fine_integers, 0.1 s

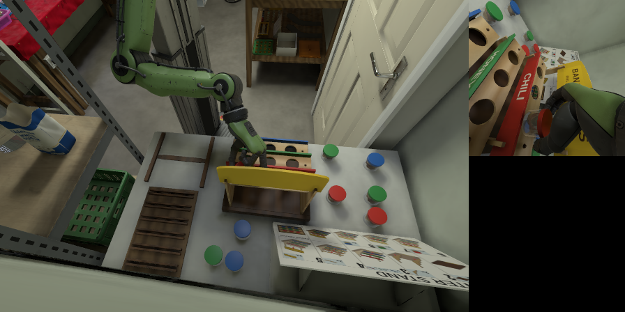R 455 -468 187, -3 -59 -81, 100 -5 0, 56, tips 14 11 124, 24 82 125, 7 81 126, -10 41 58. Base. Camera 599 -722 741, -29 43 -85, 88 48 -6
45463,-46787,18664,19107,18177,-6265,5557,1445,1108,12447,2387,8213,12538,651,8116,12550,-984,4150,5815,0,0,0

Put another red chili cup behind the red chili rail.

45464,-46812,18946,19107,18172,-6268,5680,1456,1025,12443,2384,8300,12536,647,8172,12547,-984,4050,6415,1,0,-2
